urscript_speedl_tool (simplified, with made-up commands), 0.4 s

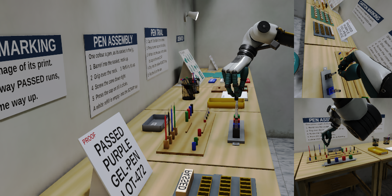R 313 217 1081, -4 100 -6, -84 -6 -55, 3, tips 15 37 125, 24 54 126, 6 56 125, -10 43 56, -22 42 51. Base. Camera 394, -1 20 98, 100 5 0

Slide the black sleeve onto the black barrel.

speedl(in_tool([-0.005, -0.004, 0.068, 0.10, 0.02, 0.01]), a=5)
rq_move(255)
set_thumb([0.000, 0.000, 0.000])
set_index([0.000, 0.000, 0.000])
set_middle([0.000, 0.000, 0.000])
set_ring([0.000, 0.000, 0.000])
set_little([0.000, 0.000, 0.000])
set_base([0.000, 0.000, 0.000])
